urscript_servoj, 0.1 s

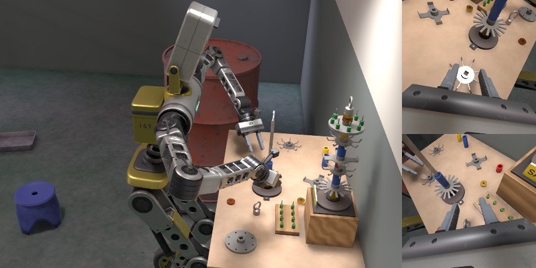R joints 105 73 -120 127 -85 29 -13, 406 -158 157, 36 63 -69, 87 -50 -1, 45. L joints 90 82 -125 133 -106 18 -11, 342 179 76, 37 -64 -68, -86 -50 0, 45. Torso joints 364. Base. Camera 339 -1601 1205, -11 85 -52, 99 14 1
servoj([1.8387, 1.2801, -2.0893, 2.2224, -1.4880, 0.5133, -0.2317]) # right
rq_move(150) # right
servoj([1.5784, 1.4345, -2.1861, 2.3138, -1.8503, 0.3162, -0.1954]) # left
rq_move(152) # left
set_torso([0.364])
set_base([0.000, 0.000, 0.0000])

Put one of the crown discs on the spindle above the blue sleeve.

servoj([1.5661, 1.4210, -2.1861, 2.3023, -1.8672, 0.3045, -0.1809]) # left
set_base([0.000, 0.000, -0.0003])
